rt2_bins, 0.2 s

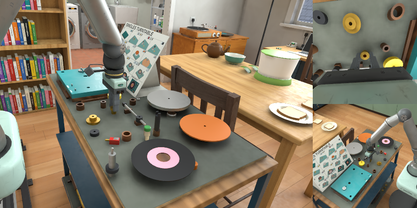R 458 115 844, 0 0 -100, 0 100 0, 27. Base. Camera 155 -609 1249, 51 74 -44, 85 -53 8

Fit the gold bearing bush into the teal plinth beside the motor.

0 128 129 131 128 128 128 255 128 128 128
